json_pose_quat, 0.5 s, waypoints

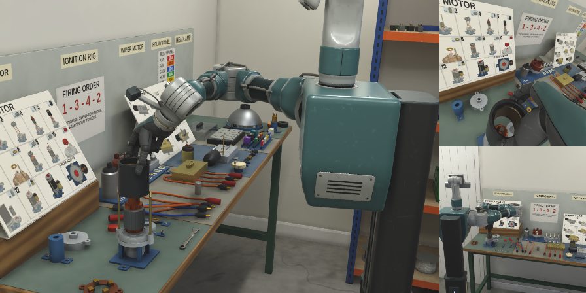R 499 -150 254, 31 16 -94, 49 -87 1, 68, tips 15 2 124, 24 86 125, 6 85 126, -10 43 55, -22 42 51. Base. Camera 158 1017 656, 11 -95 -28, -99 -13 4
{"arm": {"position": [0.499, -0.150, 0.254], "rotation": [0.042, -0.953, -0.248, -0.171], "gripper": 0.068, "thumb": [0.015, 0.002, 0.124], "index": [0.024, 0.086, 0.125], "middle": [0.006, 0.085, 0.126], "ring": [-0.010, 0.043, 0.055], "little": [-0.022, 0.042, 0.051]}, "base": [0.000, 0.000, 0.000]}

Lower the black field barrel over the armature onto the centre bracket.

{"arm": {"position": [0.499, -0.150, 0.232], "gripper": 0.054, "thumb": [0.019, 0.041, 0.119], "index": [0.022, 0.066, 0.123], "middle": [0.006, 0.065, 0.121], "little": [-0.021, 0.042, 0.051]}}
